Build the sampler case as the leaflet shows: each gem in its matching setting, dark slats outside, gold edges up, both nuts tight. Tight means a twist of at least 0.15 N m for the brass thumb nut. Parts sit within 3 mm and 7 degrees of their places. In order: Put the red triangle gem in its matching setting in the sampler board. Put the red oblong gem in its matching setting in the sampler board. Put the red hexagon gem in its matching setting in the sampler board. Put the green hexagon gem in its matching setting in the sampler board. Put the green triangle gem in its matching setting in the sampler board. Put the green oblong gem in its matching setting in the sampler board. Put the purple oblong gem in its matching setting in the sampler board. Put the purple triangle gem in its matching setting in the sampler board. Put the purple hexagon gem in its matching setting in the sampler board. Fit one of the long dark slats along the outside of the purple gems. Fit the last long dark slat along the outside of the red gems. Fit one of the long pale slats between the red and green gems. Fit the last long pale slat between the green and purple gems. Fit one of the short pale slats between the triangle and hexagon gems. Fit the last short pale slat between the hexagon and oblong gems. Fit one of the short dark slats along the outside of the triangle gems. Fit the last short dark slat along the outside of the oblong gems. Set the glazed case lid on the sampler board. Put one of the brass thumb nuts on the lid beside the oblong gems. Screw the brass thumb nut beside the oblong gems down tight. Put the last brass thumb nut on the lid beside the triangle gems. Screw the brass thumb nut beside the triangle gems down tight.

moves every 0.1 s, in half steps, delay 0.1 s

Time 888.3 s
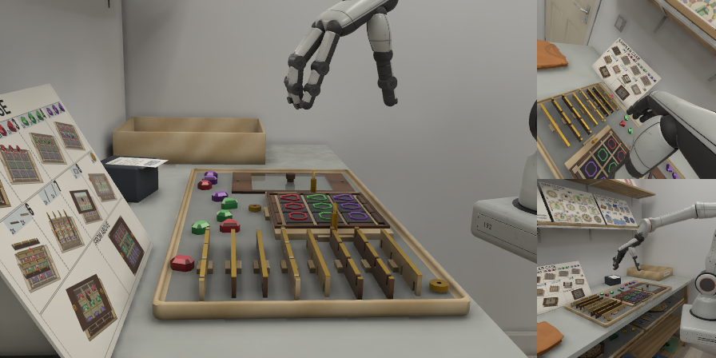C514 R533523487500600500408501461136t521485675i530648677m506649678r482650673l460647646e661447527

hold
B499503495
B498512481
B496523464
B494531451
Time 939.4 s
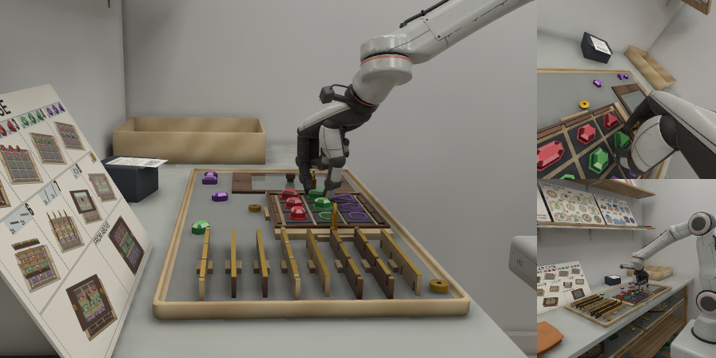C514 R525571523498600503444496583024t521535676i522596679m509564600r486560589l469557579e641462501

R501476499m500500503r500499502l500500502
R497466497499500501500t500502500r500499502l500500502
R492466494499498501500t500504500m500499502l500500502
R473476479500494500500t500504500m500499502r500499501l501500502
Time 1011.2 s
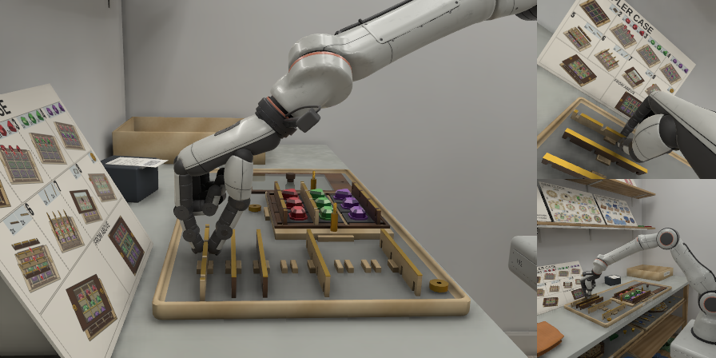C514 R479571444491600501400491500000t521556676i523578677m509563597r486557586l470557577e609477484

R506428506m500500496r499501496l500501497
R516416518m500500496l500501497
R530424538m500501496r499502498l500501498
R547444561
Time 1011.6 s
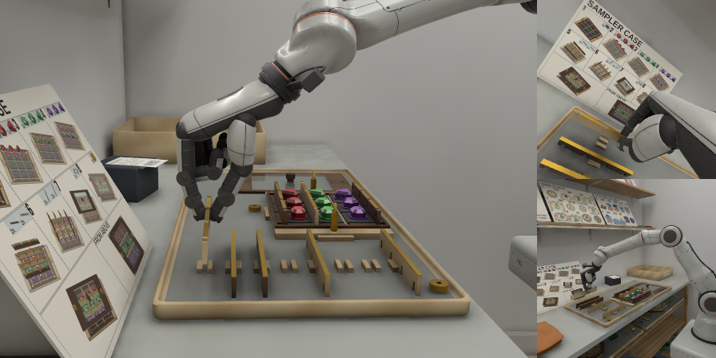C514 R480558446491600500400491500000t521556676i523578677m509563592r486558581l469558573e614473486

R561472581
R571492593r500502499
R575498597
R572498595
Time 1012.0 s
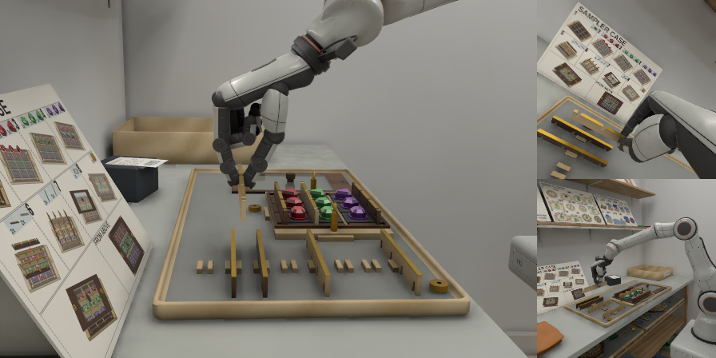C514 R493550462491600500400491500000t521556676i523578677m509564589r486560580l469559573e629465494

R574500596
R572500595
R574500596
R574500596
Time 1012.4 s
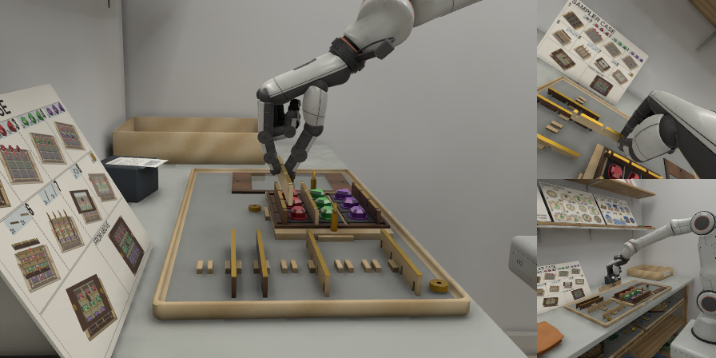C514 R508550482490600500400490500000t521556676i523578677m509564589r486561580l469559572e646461501

R572500595
R571510593
R567526586
R554548571
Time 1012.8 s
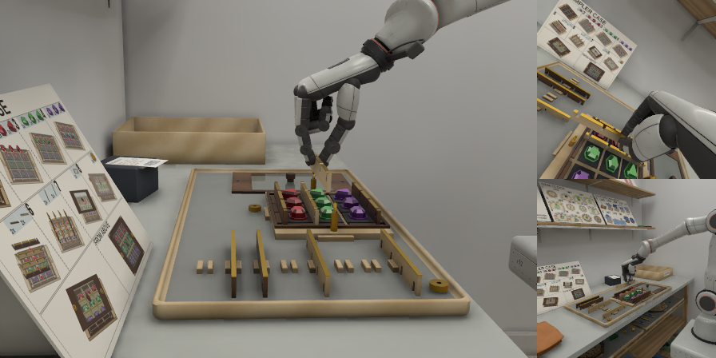C514 R524551502490600500400490500000t521556676i523578677m509564589r486561580l469559572e662460502

R535566549
R517564525
R509548511
R504526504
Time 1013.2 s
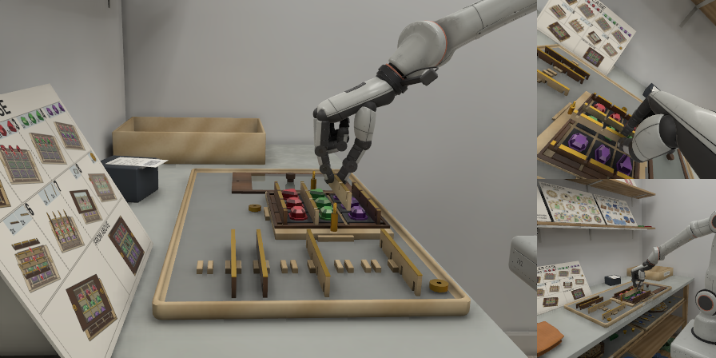C514 R532563513491600499400491500000t521556676i523578677m509564589r486561580l469559572e664461501

hold
hold
hold
hold
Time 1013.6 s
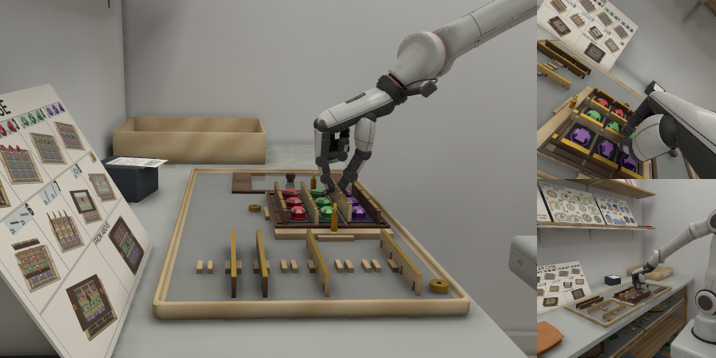C514 R533566514492600500400492500000t521556676i523578677m509564589r486561580l469559572e663460501

R500500500
R499500499
hold
hold
hold
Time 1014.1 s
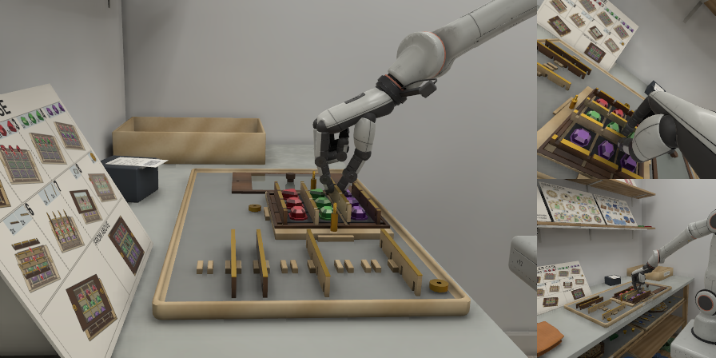C514 R533567513492600500400492500000t521556676i523578677m509564589r486561580l469559572e663460501

R500502500499502499500
R499506501497502497500
R499506501
R500504500
R500504500
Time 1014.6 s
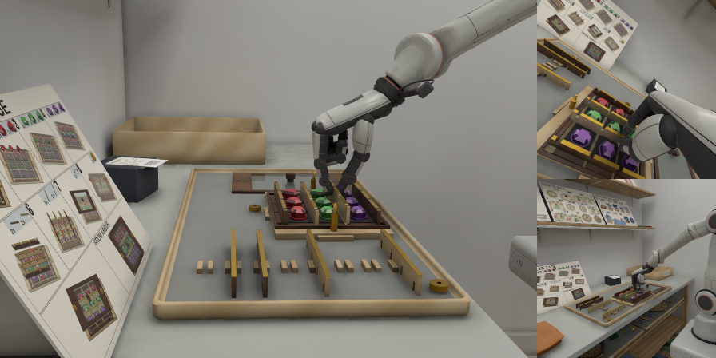C514 R532568513493600499400493501000t521556676i523578677m509564589r486561580l469559572e661460502

R501506501
R501508501
R500508500
R500506500
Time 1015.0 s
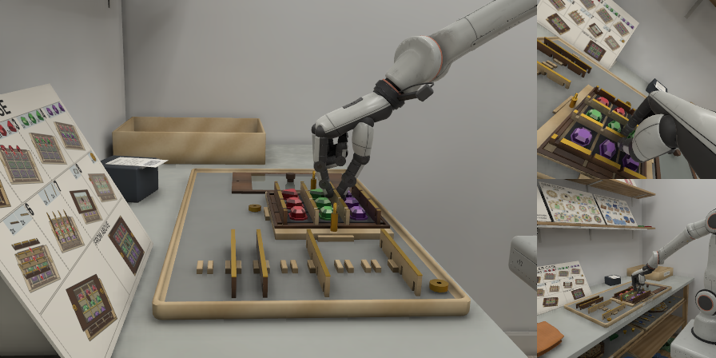C514 R532569513493600499400493501000t521556676i523578677m509564589r486561580l469559572e661460502

Rt502514496i502488496
hold
hold
Rt502510497i502490497
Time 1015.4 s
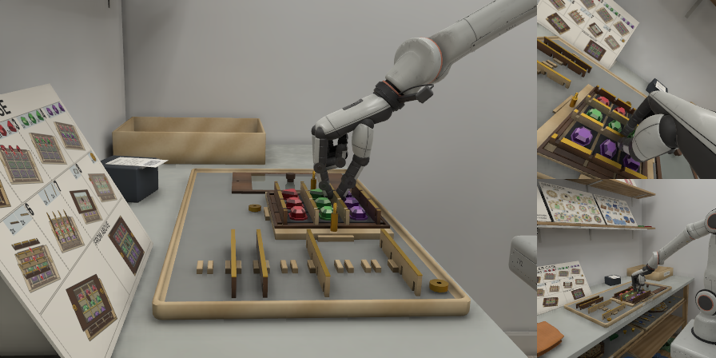C514 R532570513493600499400493501000t521557676i523578678m509564589r486561580l469559572e660460502

Rt501503499i501497499
Rt500499500i500501500
Rt500499500
Rt500498500i499502500
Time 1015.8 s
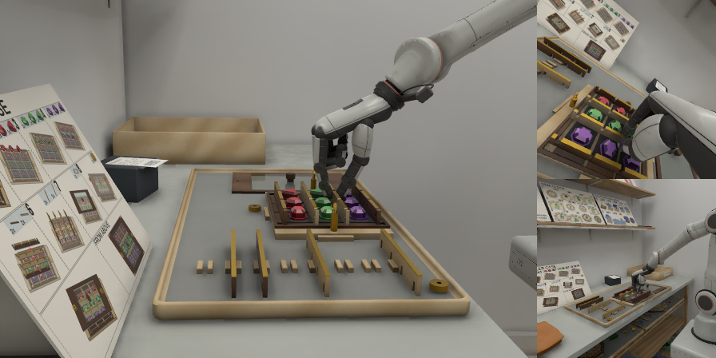C514 R532570513493600499400493501000t522555677i523579678m509564589r486561580l469559572e660460502

Rt500498500i499502500
Rt500496500i499504500
Ri500503500
Rt500497500i500502500m500497505r500500504l501498505
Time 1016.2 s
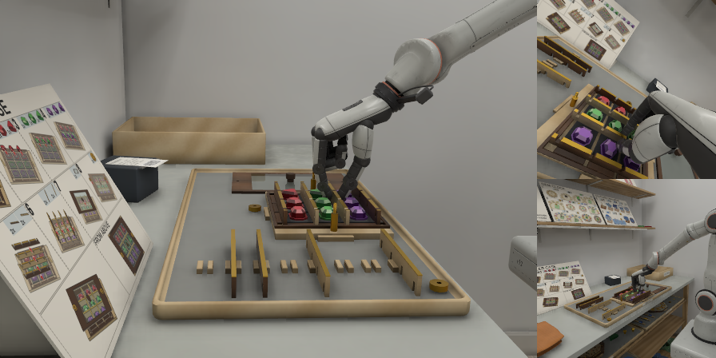C514 R532570513493600499400493501000t521552677i523581678m509564589r486561580l469559572e660460502

Rt500498500m500496506r500499506l500498504
R500496500i499501500m500499510r500495507l501497505
R500486500r500496505l501498504
R503472500m500502505r500498504
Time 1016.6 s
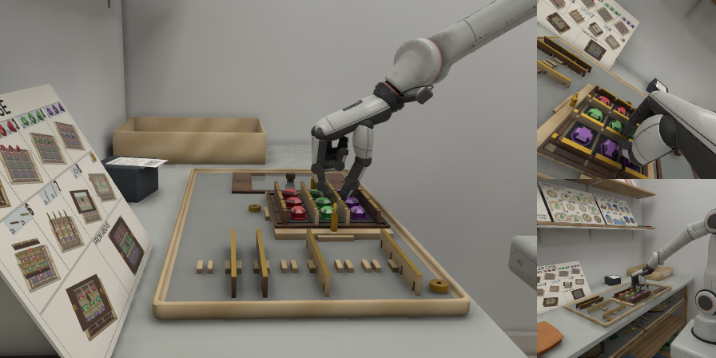C514 R532570513493600499400493501001t521549677i523584678m509560596r486559586l469557577e660460502

R503458497m500500503r500501505l501500502
R504454490t500499500m500500503l501500502
R510468465m499500503r500500503l500500503
R517486435m499500503r500500502
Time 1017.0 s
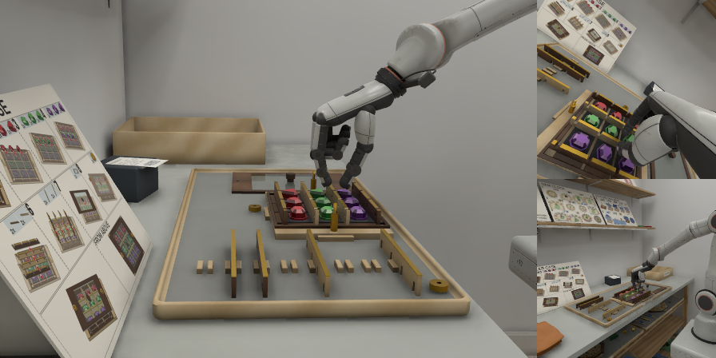C514 R533562512493600499400493501002t521549677i522584678m509562602r486557592l470555581e665461501

R522496407l500500502
R528498390l501500502
R531500381
R531500378499498501500
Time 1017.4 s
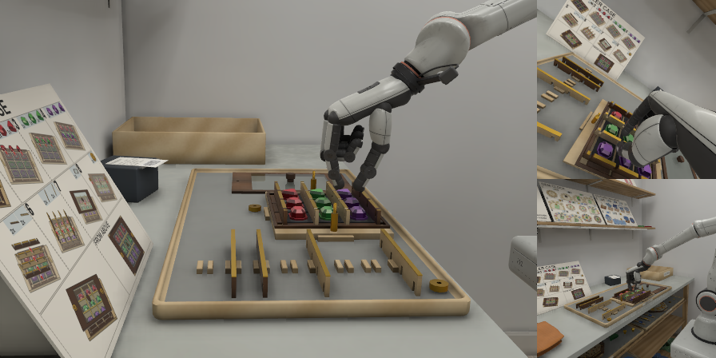C514 R537560494492600500400492501003t521548677i522584678m509561605r486557593l470555584e672461503

R531500376
R532502377
R531510381
R528516390499498499500
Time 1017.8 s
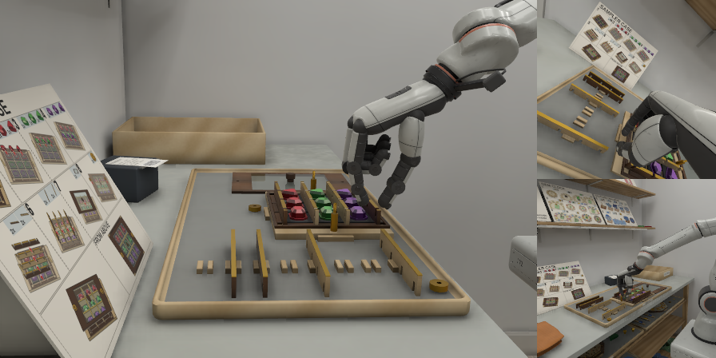C514 R544560467491600501400491501003t521548677i522584678m508561605r486557594l470555585e672462508

R521520417
R514520446
R507512476
R503504494
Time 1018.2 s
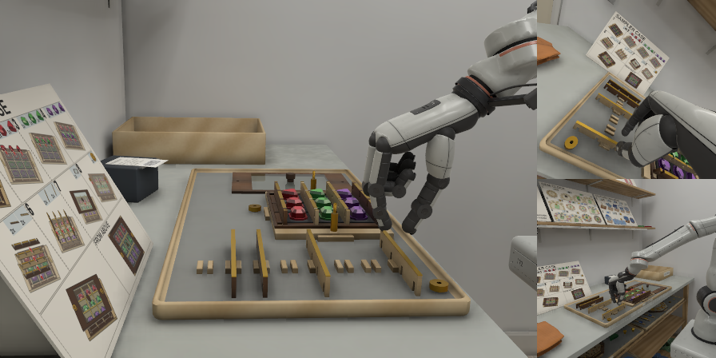C514 R549564448491600501400491500003t521548677i522584678m508561605r486557594l470555585e664461507

hold
Ri501500500
hold
hold
